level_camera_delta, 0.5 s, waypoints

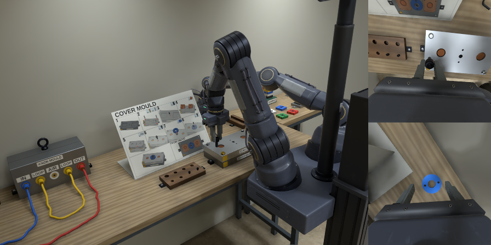R 24 677 1515, -34 94 -2, -6 0 100, 80. L 97 609 1172, 0 100 0, 84 0 55, 23. Base. Camera 732, -3 41 91, 100 7 0

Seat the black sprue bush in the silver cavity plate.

R500500500 L577503563500500500478 B500500500
